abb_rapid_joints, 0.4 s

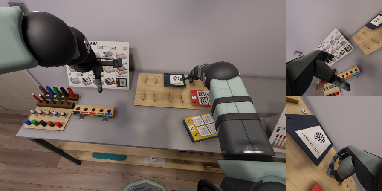R joints 103 14 -19 56 -7 -7 4, 665 -450 854, 1 -15 -99, 96 -28 5, 5, tips 15 26 90, 16 51 91, 6 36 56, -8 32 49. L joints 158 13 53 110 53 -19 3, 476 60 1152, 0 0 -100, -100 0 0, 81, tips 13 10 103, 18 -89 104, 3 -89 105, -11 -90 102. Torso joints 729. Base. Camera 130 -18 1457, 62 -13 -78, -21 -98 0
T_ROB_R: MoveAbsJ [103.5,14.4,-19.0,56.1,-6.6,-6.8,4.0], vmax, fine, tool0;
T_ROB_R: g_MoveTo 5.4;
T_ROB_R: Set_thumb [14.8,25.6,89.9];
T_ROB_R: Set_index [15.5,50.9,91.2];
T_ROB_R: Set_middle [5.6,36.3,56.4];
T_ROB_R: Set_ring [-8.4,31.6,49.2];
T_ROB_L: MoveAbsJ [157.9,12.9,53.2,109.8,53.2,-19.1,3.2], vmax, fine, tool0;
T_ROB_L: g_MoveTo 80.6;
T_ROB_L: Set_thumb [12.6,10.3,103.3];
T_ROB_L: Set_index [17.8,-89.0,104.3];
T_ROB_L: Set_middle [3.4,-89.5,105.3];
T_ROB_L: Set_ring [-10.6,-90.1,102.1];
Set_torso [729.5];
Set_base [0.0,0.0,0.0];

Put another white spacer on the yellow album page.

T_ROB_R: MoveAbsJ [114.9,13.4,-23.5,81.1,-15.5,6.8,-7.0], vmax, fine, tool0;
T_ROB_R: g_MoveTo 0.0;
T_ROB_R: Set_thumb [15.2,28.4,88.7];
T_ROB_R: Set_index [15.8,48.4,89.5];
T_ROB_R: Set_middle [5.6,36.3,56.9];
T_ROB_R: Set_ring [-8.4,32.2,49.9];
